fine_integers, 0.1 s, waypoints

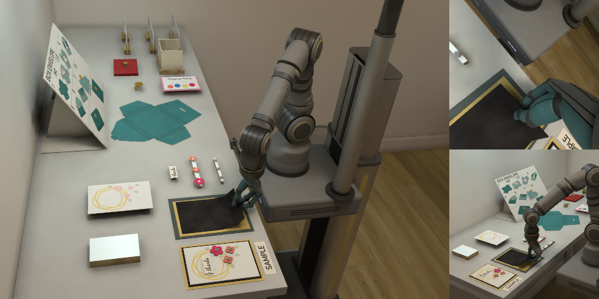R 287 231 30, 59 4 -81, -81 -3 -59, 0, tips 13 35 104, 18 42 105, 4 43 103. Base. Camera 587 1155 900, -22 -79 -58, -97 21 7
28704,23107,2953,-18854,18142,-5723,0,1304,3457,10411,1753,4225,10463,384,4254,10342,0,0,0

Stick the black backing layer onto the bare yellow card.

28803,23058,2741,-19844,19134,-4257,8,1886,7120,7856,1559,2127,9255,451,3017,9613,16,-42,0
